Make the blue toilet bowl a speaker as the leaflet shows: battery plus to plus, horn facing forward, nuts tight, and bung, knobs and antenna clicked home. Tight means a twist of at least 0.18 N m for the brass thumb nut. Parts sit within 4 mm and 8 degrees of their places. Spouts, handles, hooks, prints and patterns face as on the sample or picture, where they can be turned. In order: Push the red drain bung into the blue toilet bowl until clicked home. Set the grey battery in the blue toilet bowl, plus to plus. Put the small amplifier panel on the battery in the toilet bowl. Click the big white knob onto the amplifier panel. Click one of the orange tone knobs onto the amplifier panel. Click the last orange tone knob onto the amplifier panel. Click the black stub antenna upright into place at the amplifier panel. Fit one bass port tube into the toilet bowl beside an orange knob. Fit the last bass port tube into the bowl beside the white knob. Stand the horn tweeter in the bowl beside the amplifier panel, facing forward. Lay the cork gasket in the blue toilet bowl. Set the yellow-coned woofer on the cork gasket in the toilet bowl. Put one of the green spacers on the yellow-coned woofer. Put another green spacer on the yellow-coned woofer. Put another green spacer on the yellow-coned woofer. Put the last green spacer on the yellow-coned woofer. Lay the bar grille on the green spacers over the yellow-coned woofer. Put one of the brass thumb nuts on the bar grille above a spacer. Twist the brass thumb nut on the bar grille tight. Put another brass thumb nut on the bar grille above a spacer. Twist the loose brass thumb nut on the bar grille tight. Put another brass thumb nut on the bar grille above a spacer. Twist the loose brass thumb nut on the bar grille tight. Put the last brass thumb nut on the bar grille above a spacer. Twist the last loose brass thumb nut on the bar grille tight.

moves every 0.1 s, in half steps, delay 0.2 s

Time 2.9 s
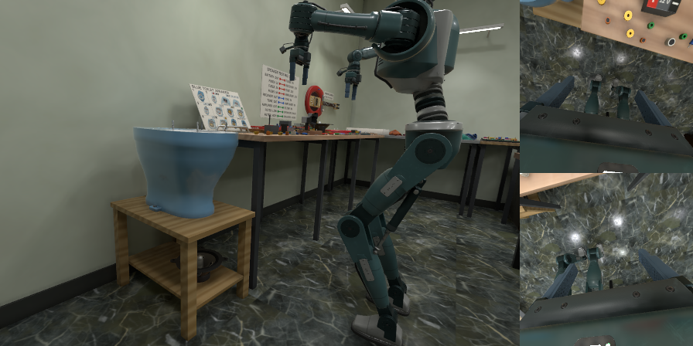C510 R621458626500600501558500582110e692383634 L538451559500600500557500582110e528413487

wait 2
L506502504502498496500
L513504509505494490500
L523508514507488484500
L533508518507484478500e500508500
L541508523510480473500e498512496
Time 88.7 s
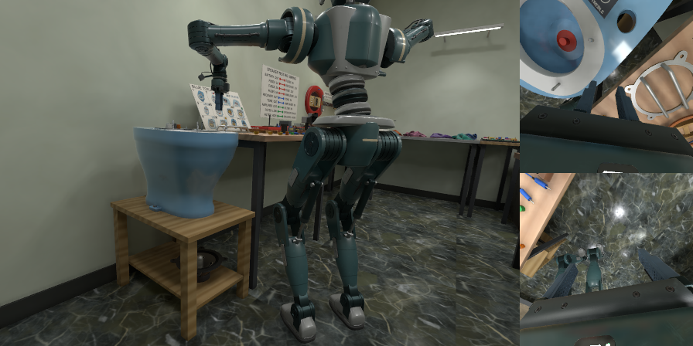C510 R619458618500600501594500533110e682382583 L453485573500600500511500599036e442428499

L604500533
L604498533
L606498535
L604500533
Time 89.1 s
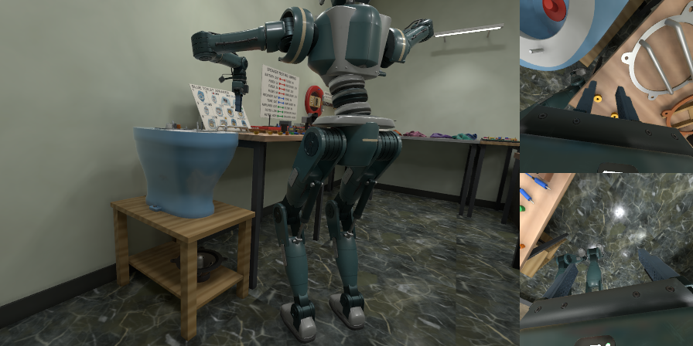C510 R619458618500600501594500533110e682382583 L475485580500600500511500599036e443434513

L604502533
L604502533e534522590
L604500533e540516591
L604500533e548518589
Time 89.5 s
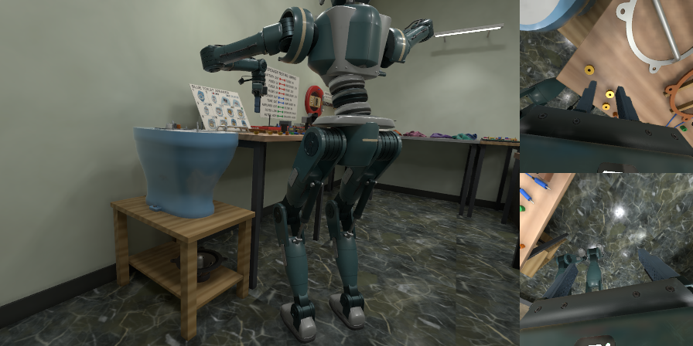C510 R619458618500600501594500533110e682382583 L498485587500600499511501599036e449440532

L604504533e556518588
L602510533
L598514530
L579526523
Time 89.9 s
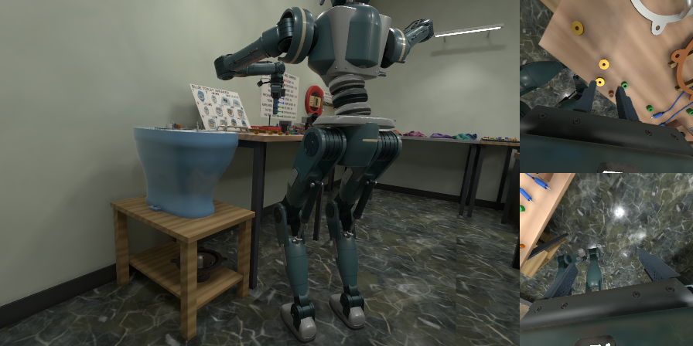C510 R619458618500600501594500533110e682383583 L520486594500600499511501599036e461443551

L553534516
L526540508
L508538503
L500536500
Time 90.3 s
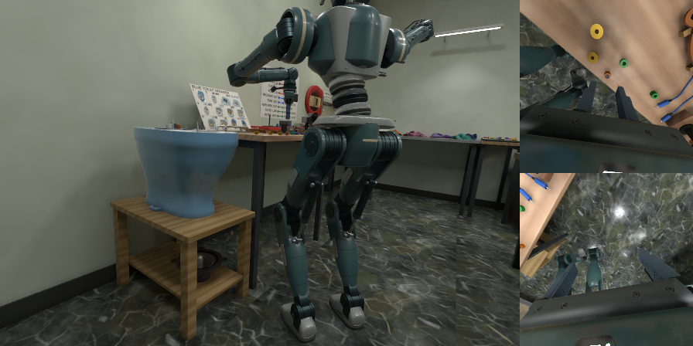C510 R619458618500600501594500533110e682383583 L533493598500600499511501599036e470448558

L498530500
L500520500
hold
L500500500
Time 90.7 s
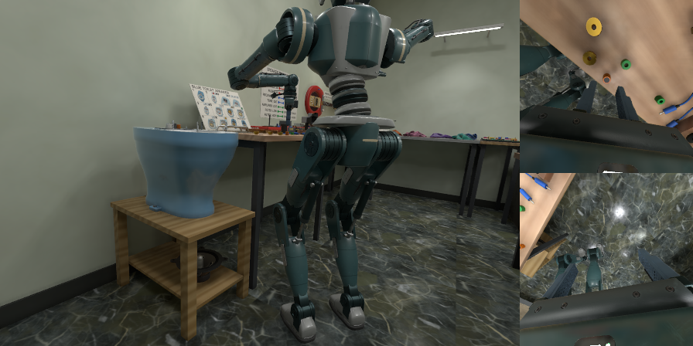C510 R619458618500600501594500533110e682383583 L533499598501600499511500599036e471451557

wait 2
L498514502500500502500
L498528502502500502492
L500540500
L500542500
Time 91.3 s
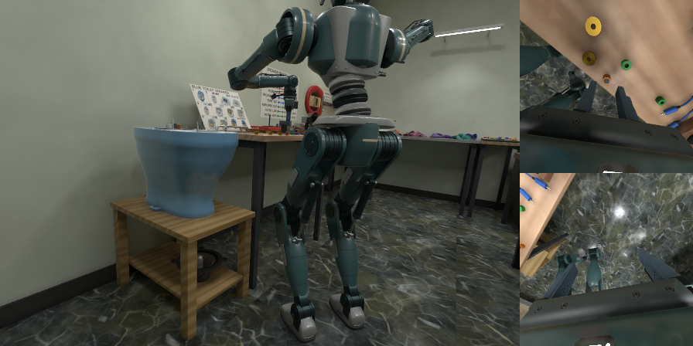C510 R619458618500600501594500533110e682383583 L533501598500600500511500599036e471452557

L500536500
L500526500
L500514500
hold
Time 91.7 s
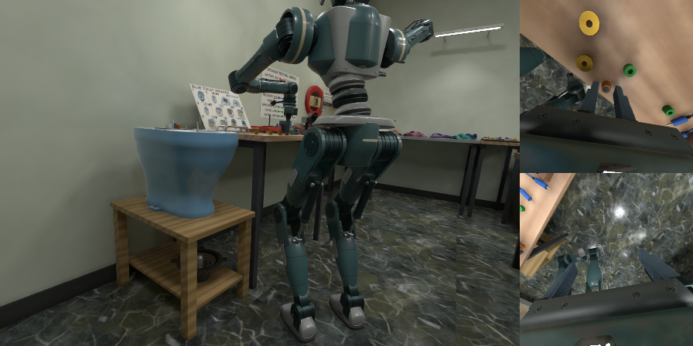C510 R619458618500600501594500533110e682383583 L533509598500600500511500599028e472455555

hold
L500500500500500500473
hold
hold
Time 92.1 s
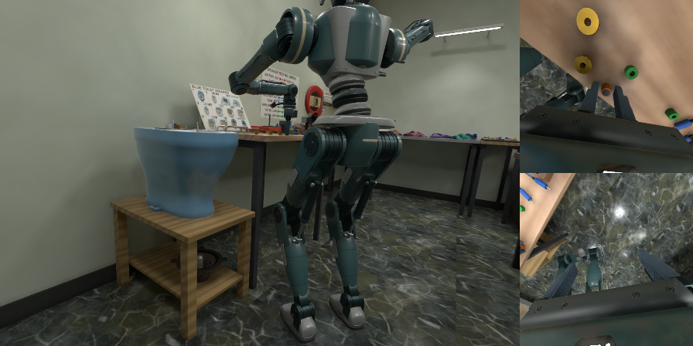C510 R619458618500600501594500533110e682383583 L533511598500600500511500599023e472456555

hold
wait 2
L500480500e496486506
L498458500e491476507
L486432497500498500500e484468503
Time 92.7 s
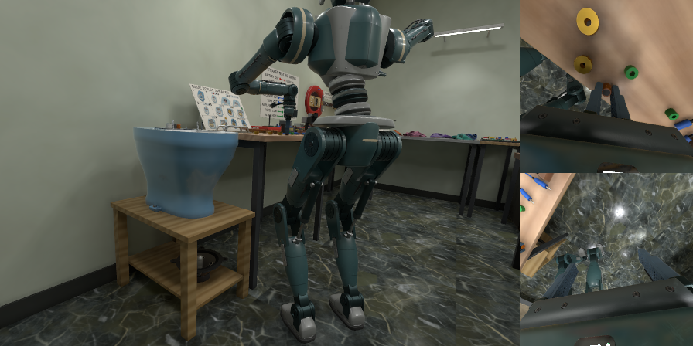C510 R619458618500600501594500533110e682383583 L533510598500600500511500599016e472455556

L470416492498494500500e474462496
L447418486498494500500
L423432481500494500500
L405452476500494500500
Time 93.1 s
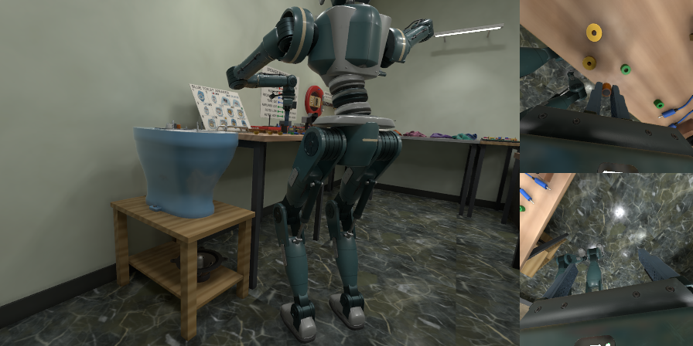C510 R619458618500600501594500533110e682382583 L528495597500600500508500600016e466447554

L398470473498492500500
L394484471498492500500
L394494471500494502500
L392500473500496502500
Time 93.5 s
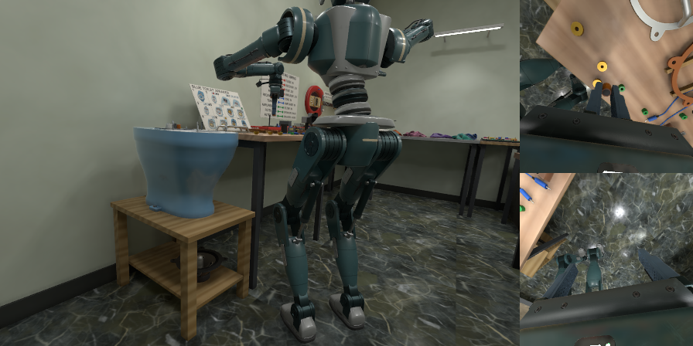C510 R619458618500600501594500533110e682382583 L508485592500600500503500600016e453441539

L392502473500494500500e465472416
L392500473500494500500e471468418
L392500471500494502500
L392500471500494500500
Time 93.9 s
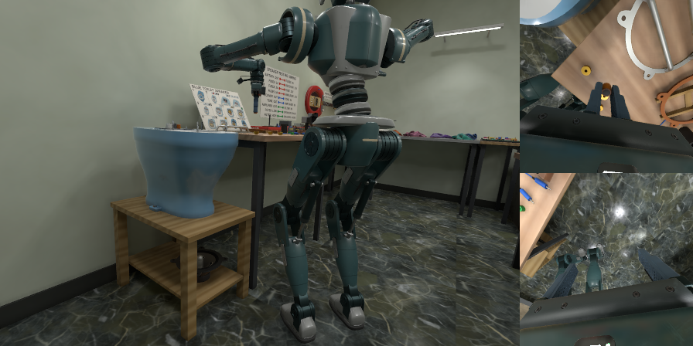C510 R619458618500600501594500533110e682382583 L484485586500600500499500600016e445435520

L392500473500496500500
L392500473500496502500
L392500473500494502500
L392502471500494500500
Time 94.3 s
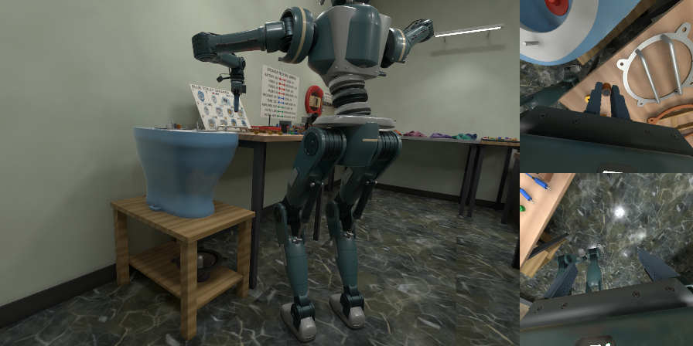C510 R619458618500600501594500533110e682382583 L461485579500600500495500600016e442431506

L392502471500494500500
L392502471500494502500
L392504473500494502500
L394508473500494500500
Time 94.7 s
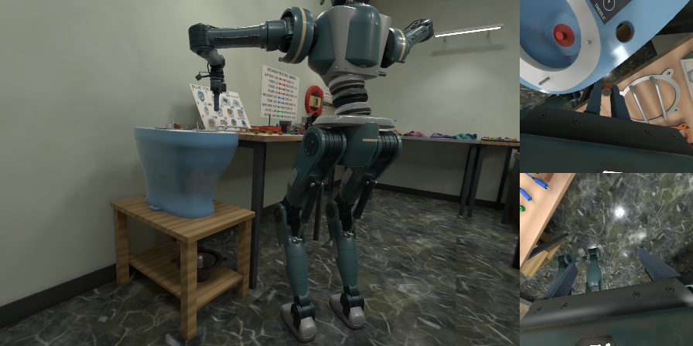C510 R619458618500600501594500533110e682382583 L437485573500600500491500600016e442428498

L398514473500494500500
L417526479500494502500
L443536486
L472540494
